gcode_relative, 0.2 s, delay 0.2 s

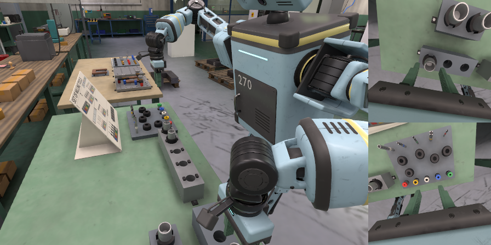R 376 -402 1059, -1 -1 -100, -1 -100 1, 43. L 403 436 983, 0 0 -100, -1 -100 0, 49. Base. Camera 592 655 1413, -28 -83 -48, -95 32 1

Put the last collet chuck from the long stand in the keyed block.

T2 G91 G1 X-0.9 Y-0.5 Z-15.2 A0.3 B0.3 C0.5 S49.3
